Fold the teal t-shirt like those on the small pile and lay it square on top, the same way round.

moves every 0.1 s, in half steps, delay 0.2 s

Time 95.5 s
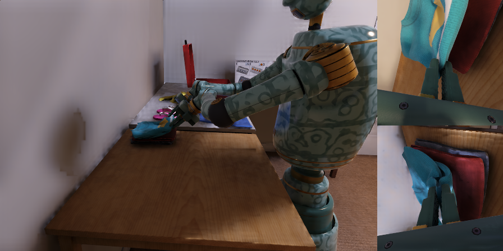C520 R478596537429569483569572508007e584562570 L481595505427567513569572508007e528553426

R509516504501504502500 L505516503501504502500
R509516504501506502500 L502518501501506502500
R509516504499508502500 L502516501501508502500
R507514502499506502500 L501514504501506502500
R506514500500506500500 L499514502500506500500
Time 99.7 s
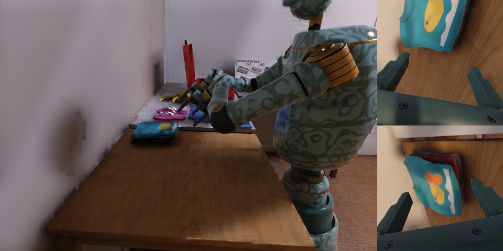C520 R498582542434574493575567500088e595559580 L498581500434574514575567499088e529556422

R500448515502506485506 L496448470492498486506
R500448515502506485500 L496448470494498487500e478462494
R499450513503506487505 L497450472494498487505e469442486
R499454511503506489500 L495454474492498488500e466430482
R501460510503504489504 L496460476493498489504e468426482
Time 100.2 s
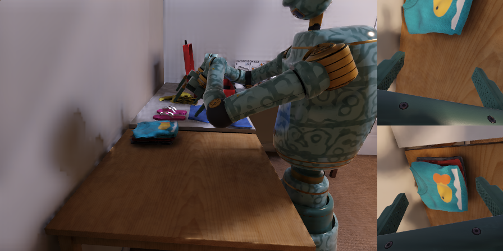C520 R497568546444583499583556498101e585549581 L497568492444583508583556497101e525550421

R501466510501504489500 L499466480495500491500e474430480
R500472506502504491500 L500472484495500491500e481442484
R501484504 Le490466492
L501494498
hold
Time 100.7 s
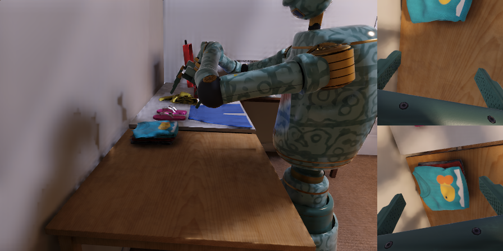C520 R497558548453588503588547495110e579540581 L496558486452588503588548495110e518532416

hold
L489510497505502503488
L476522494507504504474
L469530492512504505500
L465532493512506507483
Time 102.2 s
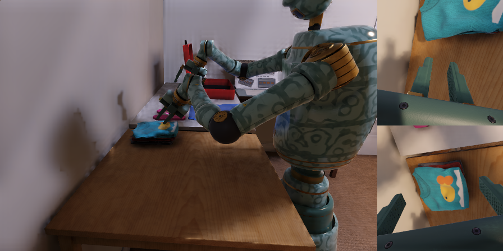C520 R497558548453588503588547495110e578540581 L470581482442575532578563495024e527555398

L446550498514510513500
L449550502513510511500
L453548502511508509500
L457544503510508506500
L463540510507506504500
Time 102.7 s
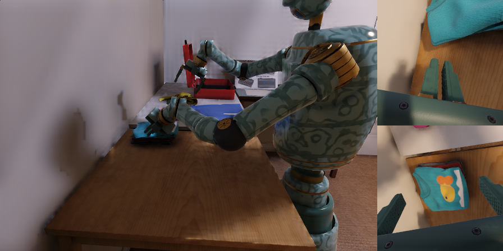C520 R497558548453588503588547495110e578540581 L455595482438563547570571495007e529558396

L469536515507506502503
L476532517504504501503
L477524515504502501500
L488514509502502501500
L497504503
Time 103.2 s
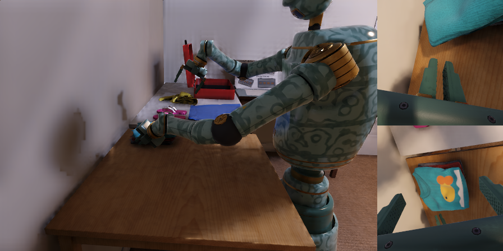C520 R497558548453588503588547495110e578540581 L445606484439558554567574496010e528557404

hold
L500498500500500500503
hold
L502498499500500500494
L502498499
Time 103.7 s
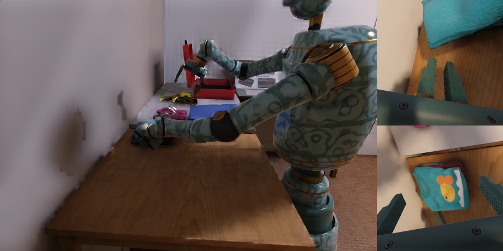C520 R497558548453588503588547495110e578540581 L444607486439557555567575496013e528557407

hold
hold
L500500508
L500500515
L500500516
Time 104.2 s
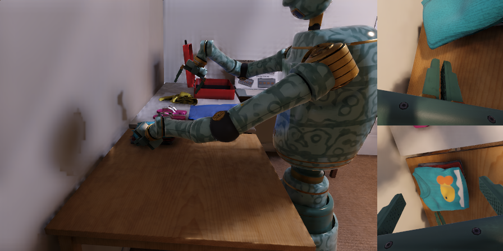C520 R497558548453588503588547495110e578540581 L444607486439557555567574496005e528557407

L500498516
L500498516
L501498518
L500500516
L500500516
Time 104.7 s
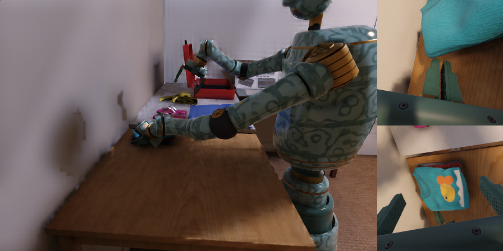C520 R497558548453588503588547495110e578540581 L443607490439557555567574496005e527556412

L500498516
L501498518
L501498518
L500498516
L500498516
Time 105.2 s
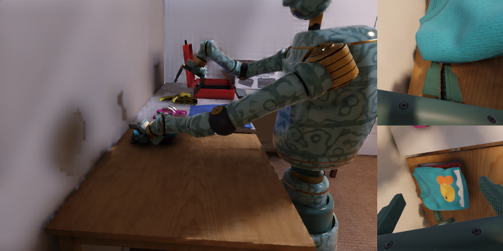C520 R497558548453588503588547495110e578540581 L443608494439557555567574496005e528555417

L501498518
L500500516
L500500516
L501498510
hold
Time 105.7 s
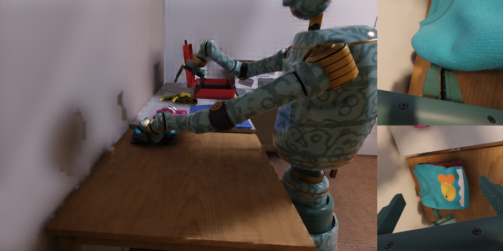C520 R497558548453588503588547495110e578540581 L443608499439557555567574496004e528554423

hold
hold
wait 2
L500500485
L500500469
L499498459
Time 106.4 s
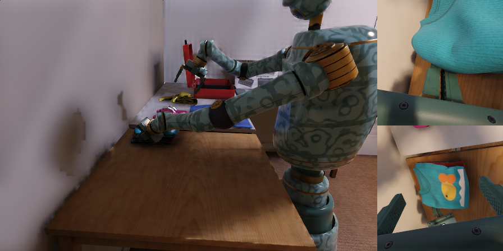C520 R497558548453588503588547495110e578540581 L443608500439557555567574496005e528553425

L501496456
L506494455
L510490454500500500504
L515486455499498498500
L518480458497496497508
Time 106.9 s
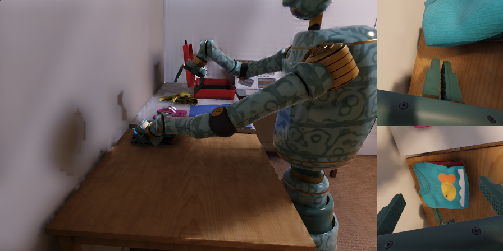C520 R497558548453588503588547495110e578540581 L443607491439557555567574496005e527556413

L524468460493494498500
L529458463491490496509
L533452470490490494500
L536452480488490493511
L540450487488488493500
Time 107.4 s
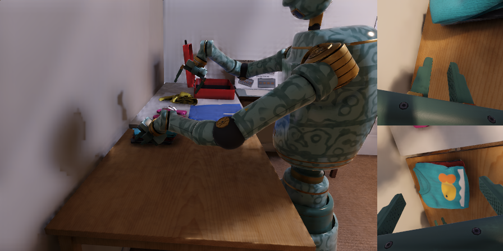C520 R497558548453588503588547495110e578540581 L449600479438561549568573496024e529558397

L540452493488488493513
L540452495488490493500
L543448497487490491513e486480502
L545450496487490491500
L543450497487490491513
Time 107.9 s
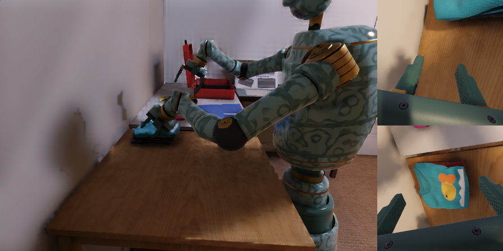C520 R497558548453588503588547495110e578540581 L459588476438569536573568496048e529556393

L543452499487490491500
L544452501489492491511
L542456501489494491500
L539458500489494491509
L536462505491494490500
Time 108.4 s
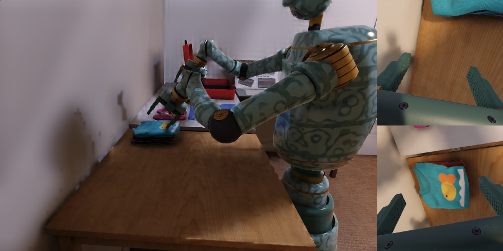C520 R497558548453588503588547495110e578540581 L471575474441577523578562496085e525551395

L537464507491496490509
L535466507491496490500
L533470508494496491507
L529472507494496491500
L524474506494498491500
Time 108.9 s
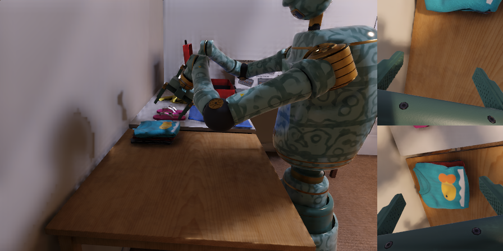C520 R497558548453588503588547495110e578540581 L481564475447584513584554495110e521544402

L516484504496498495500
hold
hold
hold
R503508497501500502490 L494508500501504502490
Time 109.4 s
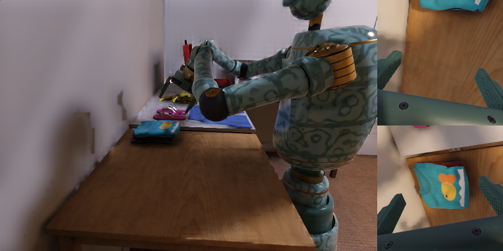C520 R497558548453588503588547495110e578540581 L485560476450586509586550495110e519540404

R507520494499500502478 L486518502501506502478
R508530492499500502500 L480524501501508504500
R508532492501500504486 L476526502499508504485
R510538491501500504500 L474530503500508506500
R509540489499500504485 L472532505502510506486
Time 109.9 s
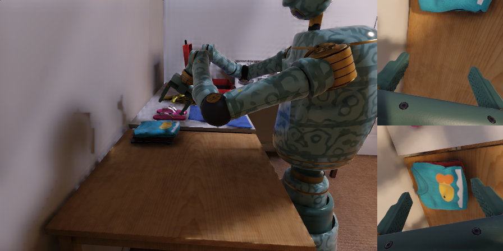C520 R498563547452588503587548495076e580543581 L482564477449585512585552491075e520543404

R508544490499500504500 L468534505502512506500
R507546488502500506487 L466538505500512506486
R507550488502500506500 L467540507500512508500
R507552488500500506487 L465542509502512508488
R505552486500500506500e524536487 L465542507502512508500
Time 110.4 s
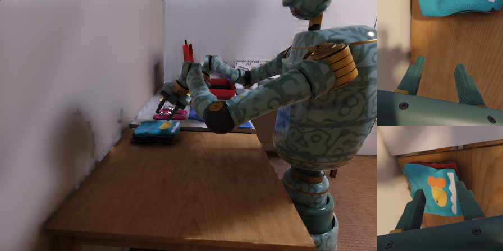C520 R500576544448585503585553495046e586552580 L472575478446582517580557482045e523549403

R503554487500500506489e521536486 L463542508502514506489
R500554485500500506500e521532486 L463542508502514508500
R498556486500500508490 L461544510502514508491
R498554484500500508500 L462544512502514508500
R498554484500500508496 L464544514502514508496
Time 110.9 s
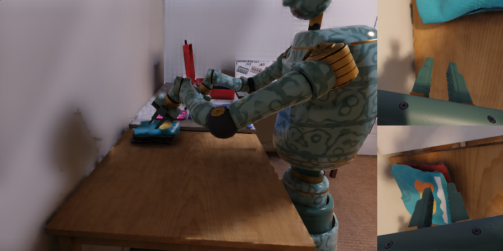C520 R500589541443582503582557495012e591559578 L463586480444579524575561474013e525552403

R494552487500500508500 L467542515502512508500
R495548489502500506500 L469538517504512505500
R494542491501500504500 L473534516504510505500
R492538492499500504500 L478530516503506503500
R488534495499500504500 L482528519501504504500
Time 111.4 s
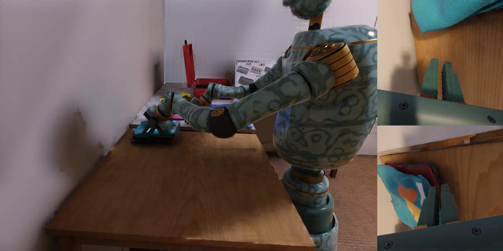C520 R499603538438579504578562495006e594566574 L453597484443575532568566467007e526553406

R483530498501500504500 L486524525501504504503
R481526499 L490522523501502502503
R482520501501500502500 L493518519502502501497
R490510501 L497510511
hold
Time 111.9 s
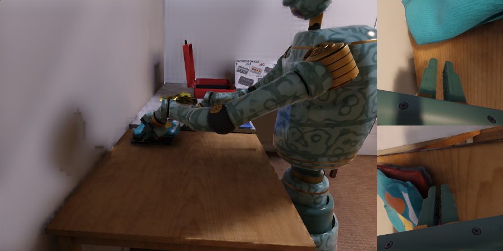C520 R495612537436577504577564495006e594569570 L449604490442574535565568465010e526553415

hold
R500498500
R500498500
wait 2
R496500501 L502498508
R492500502 L502498514
R488500501 L500498516
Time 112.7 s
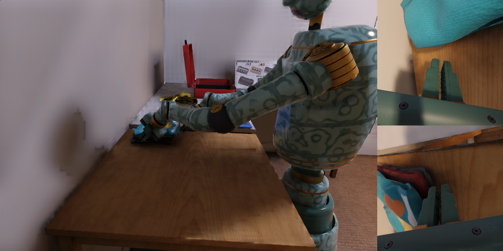C520 R494613537436577504576564495006e593569569 L448605490442573536564568465005e527554416

R488498501 L500498516
R490498501 L500498516
R490498503 L500498516
R490500503 L500498516
R490500501 L500500516
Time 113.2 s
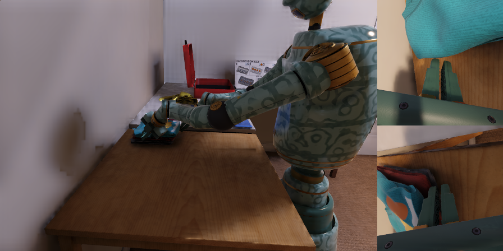C520 R491613538436577504576564496006e591568568 L448605495442573536564568465005e527553421

R490500501 L500500515
R490498503 L502498516
R494498502 L500498516
L500498516
R500500500
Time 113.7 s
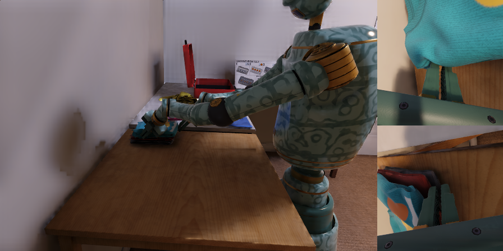C520 R488613538436577504576564495006e589568567 L448605499442573536564568465005e527551426

hold
L502500501
hold
hold
hold
hold
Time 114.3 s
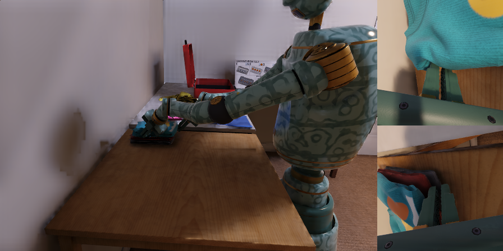C520 R488613538436576504576564495006e589568567 L448605501442573536564568465005e528551429

hold
hold
hold
R500500500
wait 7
L500500508
L499498513
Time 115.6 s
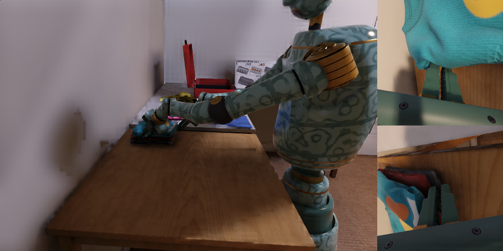C520 R488613538436577504576564495006e589568567 L448605501442573536564568465005e528551429

R500500500 L501498518500500500500
L500500516
L502502514
L501502512
L500500508
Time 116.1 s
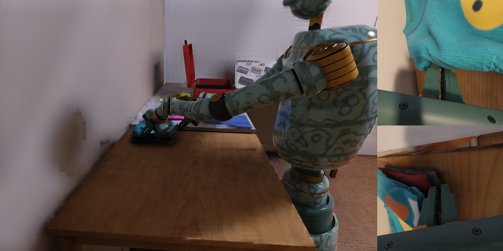C520 R488613538436577504576564495006e589568567 L448604504442573535564568465005e529549434

hold
hold
hold
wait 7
R510498499 L500502485
R523496500 L500502471
